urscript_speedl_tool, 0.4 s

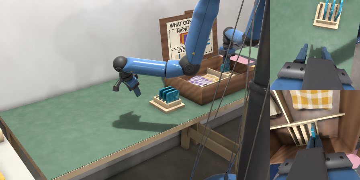R 600 791 2080, 0 100 0, -59 0 81, 8. L -9 733 1561, 29 84 45, 62 20 -76, 50. Base. Camera 1678, 0 42 91, 100 1 0

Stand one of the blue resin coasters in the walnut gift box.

speedl(in_tool([0.000, 0.002, 0.000, -0.01, 0.00, 0.02]), a=5) # right
rq_move(192) # right
speedl(in_tool([0.000, 0.000, 0.000, 0.00, 0.00, 0.00]), a=5) # left
rq_move(120) # left
set_base([0.000, 0.000, 0.000])
